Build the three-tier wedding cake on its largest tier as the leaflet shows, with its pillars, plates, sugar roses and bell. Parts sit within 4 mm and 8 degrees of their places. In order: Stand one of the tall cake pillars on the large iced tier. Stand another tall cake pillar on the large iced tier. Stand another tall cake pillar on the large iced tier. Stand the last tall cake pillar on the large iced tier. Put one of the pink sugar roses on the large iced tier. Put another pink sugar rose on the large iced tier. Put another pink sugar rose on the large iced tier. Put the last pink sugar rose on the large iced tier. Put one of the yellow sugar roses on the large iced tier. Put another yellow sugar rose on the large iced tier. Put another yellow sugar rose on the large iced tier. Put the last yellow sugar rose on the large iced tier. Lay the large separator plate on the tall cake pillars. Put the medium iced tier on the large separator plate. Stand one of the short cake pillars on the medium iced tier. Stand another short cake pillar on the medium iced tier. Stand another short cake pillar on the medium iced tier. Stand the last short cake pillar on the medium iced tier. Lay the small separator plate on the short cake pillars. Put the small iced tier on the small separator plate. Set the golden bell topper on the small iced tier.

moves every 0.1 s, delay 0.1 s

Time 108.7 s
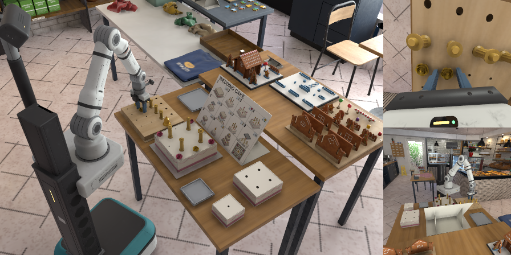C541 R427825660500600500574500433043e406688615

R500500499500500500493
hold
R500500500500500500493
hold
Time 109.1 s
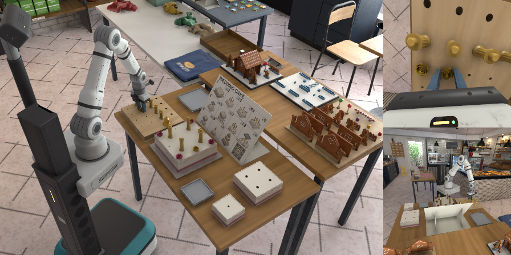C541 R427825660500600500574500433030e406688615

hold
hold
R500500500500500500493
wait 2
R500493500
R500485500
R500472499
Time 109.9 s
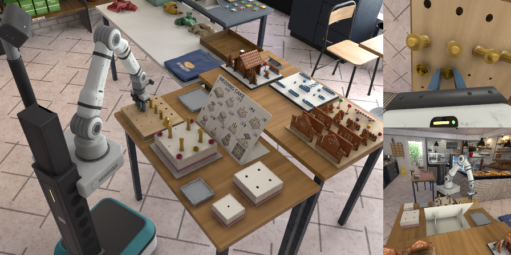C541 R427825660500600500574500433029e406688614

R501461498
R505454491
R509453482
R514458471
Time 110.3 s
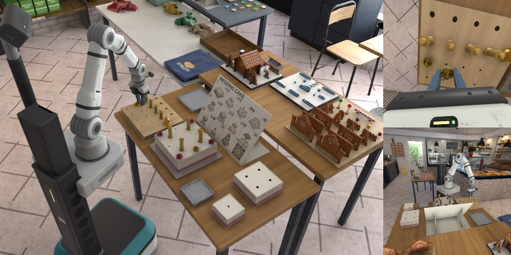C541 R428810658500600500574500433029e401680604

R518464463
R521471459
R522477456
R523481454
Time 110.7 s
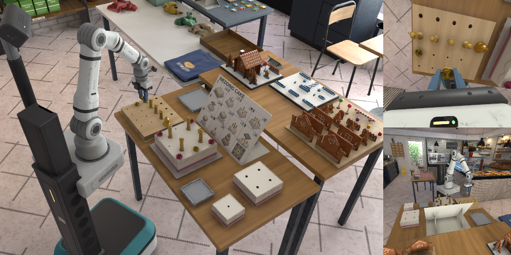C541 R435794644500600501574501433029e397673587

R524484452
R525486452
R525488452
R525490451
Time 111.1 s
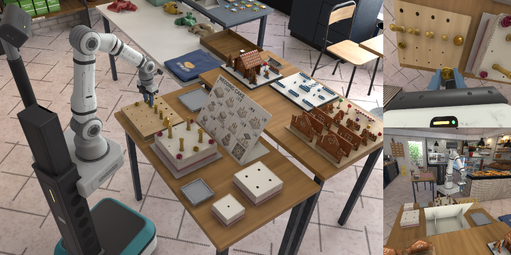C541 R445787625499600501574501433029e393670574

R525492451
R525493451
R525494451
R525496450498500499500
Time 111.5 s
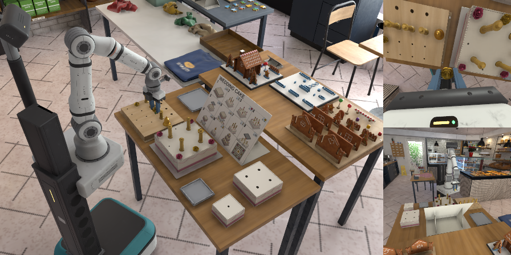C541 R455783605499600501574501433029e390669567

R526499450
R526504451
R525509453
R521520460
